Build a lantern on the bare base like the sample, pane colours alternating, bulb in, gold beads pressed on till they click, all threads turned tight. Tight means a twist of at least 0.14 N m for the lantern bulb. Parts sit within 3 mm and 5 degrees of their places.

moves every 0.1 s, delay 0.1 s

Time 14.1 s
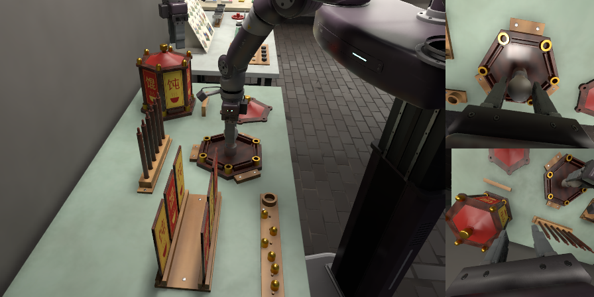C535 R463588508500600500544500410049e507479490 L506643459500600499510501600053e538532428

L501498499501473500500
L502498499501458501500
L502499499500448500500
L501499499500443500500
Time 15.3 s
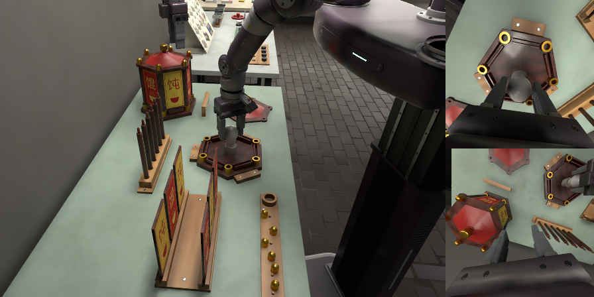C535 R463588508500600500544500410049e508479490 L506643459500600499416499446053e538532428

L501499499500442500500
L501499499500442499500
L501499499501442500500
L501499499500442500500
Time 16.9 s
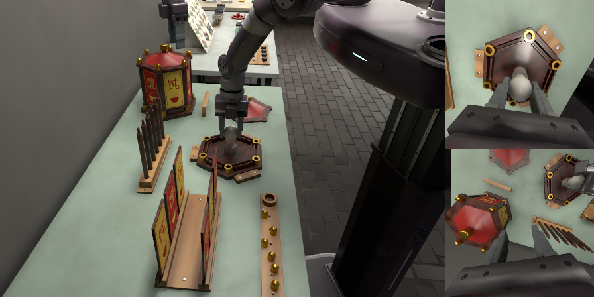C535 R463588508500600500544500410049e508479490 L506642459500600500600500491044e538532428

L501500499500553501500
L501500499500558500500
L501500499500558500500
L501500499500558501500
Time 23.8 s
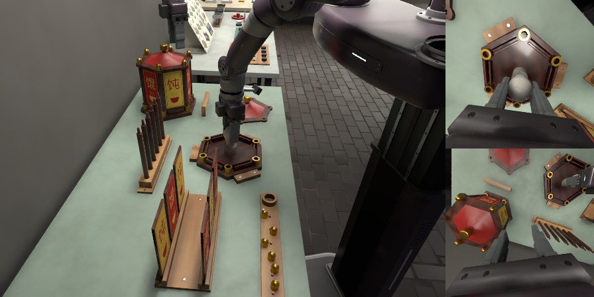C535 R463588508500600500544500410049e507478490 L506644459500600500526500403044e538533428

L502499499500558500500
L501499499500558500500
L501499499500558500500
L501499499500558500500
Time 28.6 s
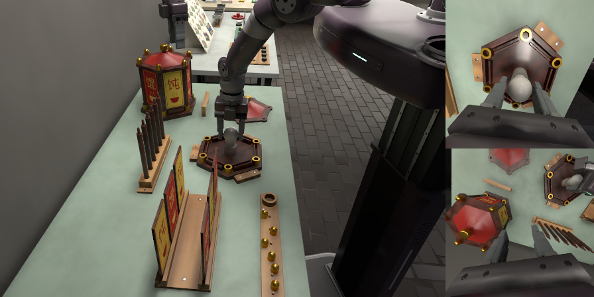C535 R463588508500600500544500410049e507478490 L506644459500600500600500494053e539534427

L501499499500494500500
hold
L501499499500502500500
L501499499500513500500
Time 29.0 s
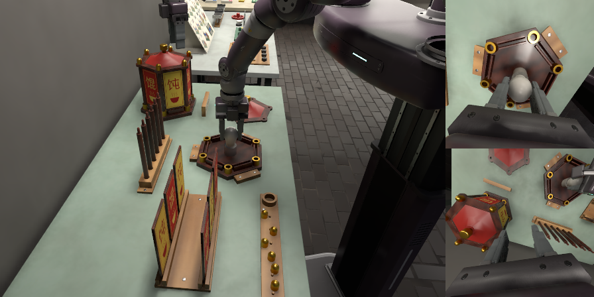C535 R463588508500600500544500410049e507478490 L506644459500600500600500505044e539534427

L501499499500527500500
L501499499500542500500
Re499501501 L501499499500553500500e498499502
L501499499500557500500
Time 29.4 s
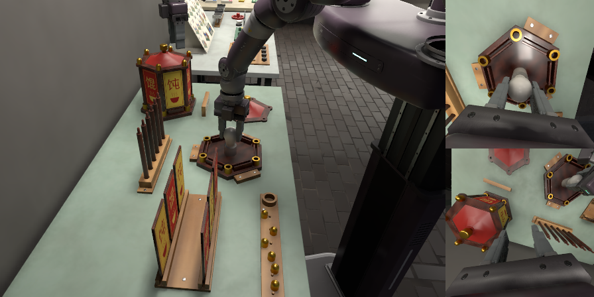C535 R463588508500600500544500410049e507479490 L506644459500600500591500458044e539534427

L501499499500558500500
L501499499500558500500
L501499499500558501500
L501499499500558501500
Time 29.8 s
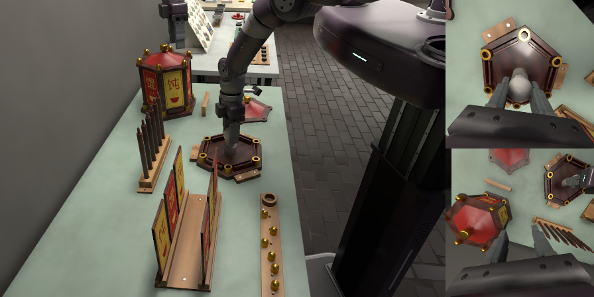C535 R463588508500600500544500410049e507478490 L506644459500600500526500403044e538533428

L501499499500558500500
L501499499500558500500
L501499499500558501500
L501499499500558501500
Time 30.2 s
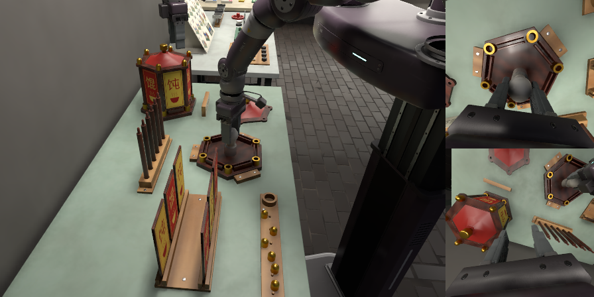C535 R463588508500600500544500410049e507478490 L506644459500600500442500418044e538533428

L501499499500558501500
L501499499500558501500
L501499499500558501500
L501499499500558501500
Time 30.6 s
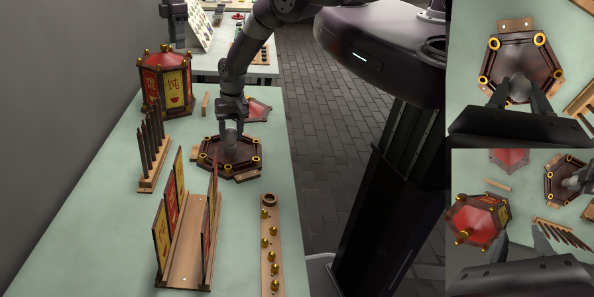C535 R463588508500600500544500410049e507478490 L506645459500600500400500492044e538534428

L501499499500558501500
L501499499500558501500
L501499499500557501500
L501499499500558501500
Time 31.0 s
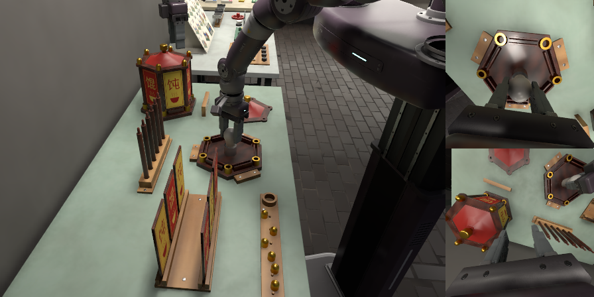C535 R463588508500600500544500410049e507478490 L506645459501600500430501572044e538534427

L501499499501556501500
L501498499501547501500
L501498499500536501500
L502499499500521501500
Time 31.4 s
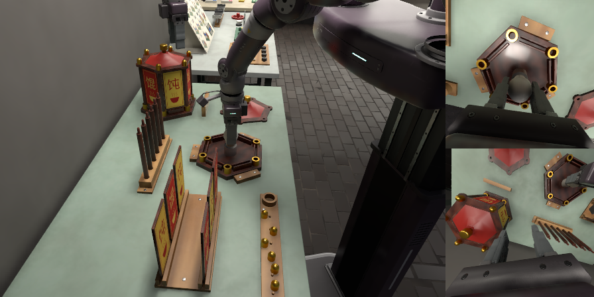C535 R463588508500600500544500410049e507478490 L506645459500600500497500600045e538534427

L502499499500508500495
L501499499500502500500
hold
hold
hold
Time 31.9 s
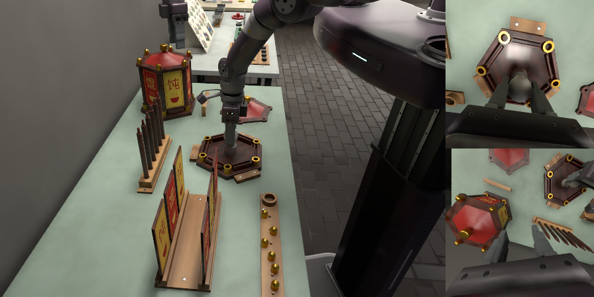C535 R463588508500600500544500410049e507478490 L506645459500600500509500600044e538534428

L501499499500501500510
L501499499500501500509
hold
hold
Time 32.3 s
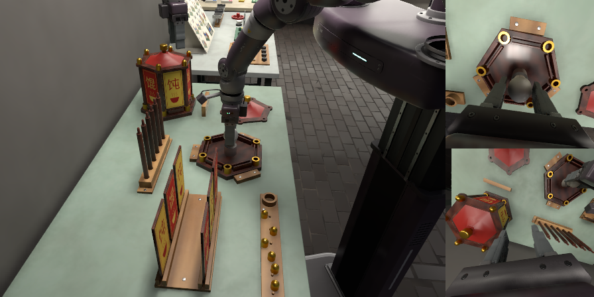C535 R463588508500600500544500410049e507478490 L506645459500600499509501600053e538534428

L502494499
L502486499
R500501496500498500500 L501474499
R497505489500495500500 L501461499
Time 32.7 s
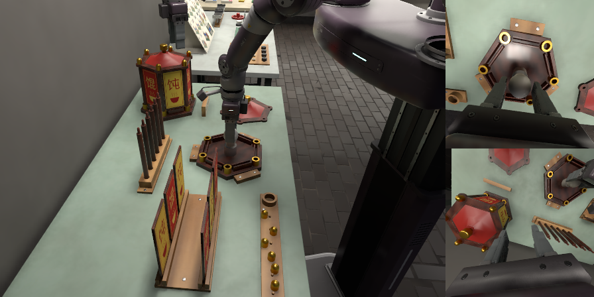C535 R463588507500600500545500410049e507478490 L506641459500600500510500600053e538531428

R493511479501491500497 L501452496500498500500
R489517468501486501500 L502449490500495500500
R486521461500483501497 L502452481500490500500
R484522458500481500500 L502458471500484499500
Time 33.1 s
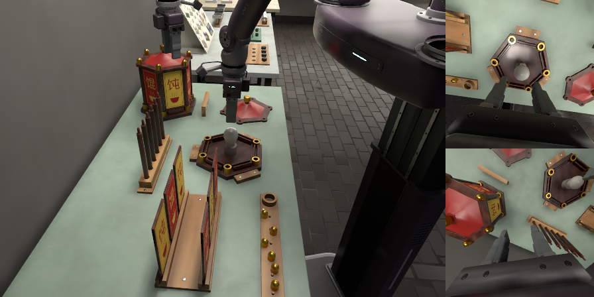C535 R459594497500600500559500419045e504482485 L506621457499600500504500600053e538511427

R484523459500481501500 L503467462499479499500
R485525460500481501500 L503477455499475499500
R488529466500484501497 L503486451499472499497
R491534477499490501500 L504493448499470499500
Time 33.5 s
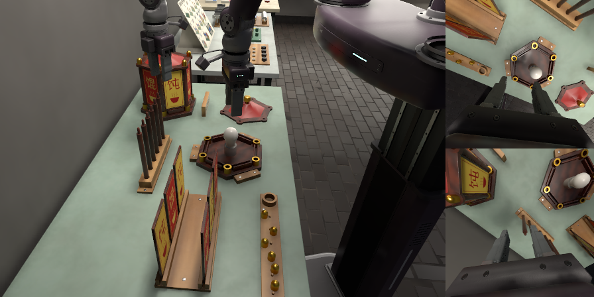C535 R452605480501600501579500438042e497492475 L508608440500600501472499596053e537492419

R495538488499495501500 L504498447499470500500
R499541496 L503499447499470500500
R501536499 L503500447499470500497
R501526500500500501500 L503500447499470500500
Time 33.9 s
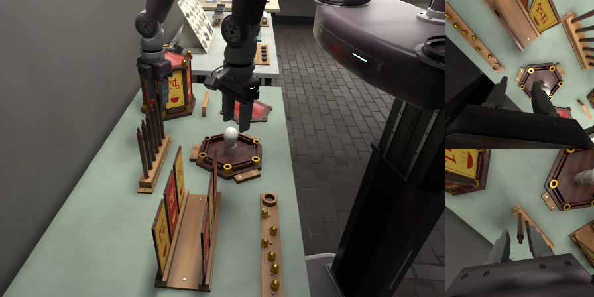C535 R451622475501600500583499444042e493508471 L509607418500600501433499574047e534485407

R501515499 L504500446499470500500
R501506499 L504500446500470500500
L504501446500470500496
L504501446499470500500
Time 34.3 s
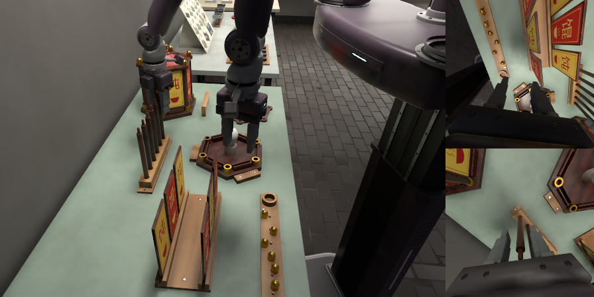C535 R450629475500600500583500444042e493515471 L511608396500600501407499538043e530483393

L503500447499470500500
L503500449499471500500
L503500456499475500497
L503500467500482500500
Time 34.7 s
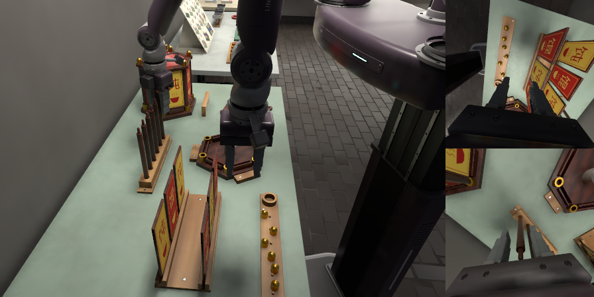C535 R450629475500600500583500444042e493515471 L513608374500600500400500496040e528482376

L502499480500489500500
L501499491
hold
hold
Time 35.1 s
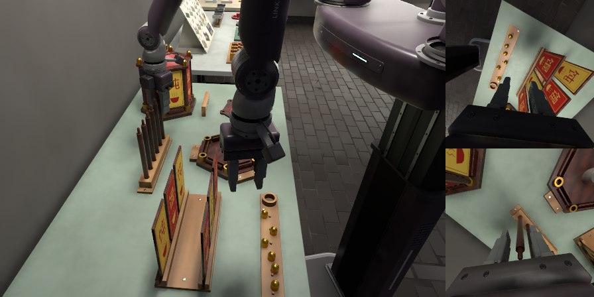C535 R451628475500600500583500444042e493515471 L514608367500600500402500482040e528482368

hold
hold
R502499498
R502499497500500500490
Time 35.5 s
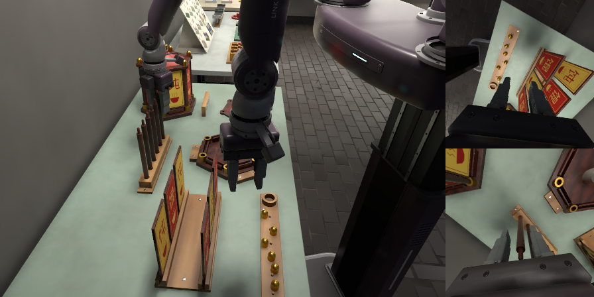C535 R450629475500600500583500444042e493515471 L514608367500600500402500482040e528482368

hold
hold
hold
R501498500500500500468
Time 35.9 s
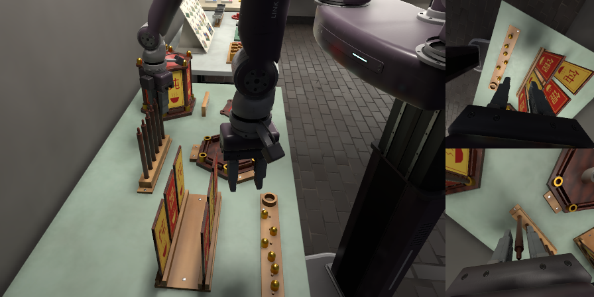C535 R451629475500600500583500444032e493515471 L514608367500600500402500482040e528482368

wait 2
R501499499
R501498499
R501490500
R502481500
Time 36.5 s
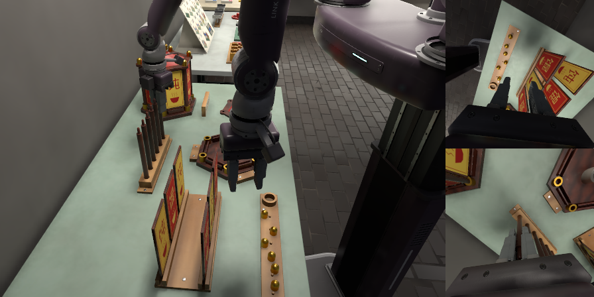C535 R451628475500600500583500444013e493515471 L514608367500600500402500482040e528482368

R505471499e501490499 Le494500500
R511467498
R525474497
R540487497
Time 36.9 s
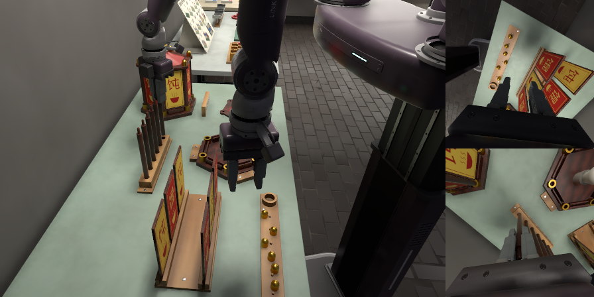C535 R452618475500600500583500444013e496505471 L513608367500600500402500482040e527482368

R548495496
R551498496
R553499496
R553500496
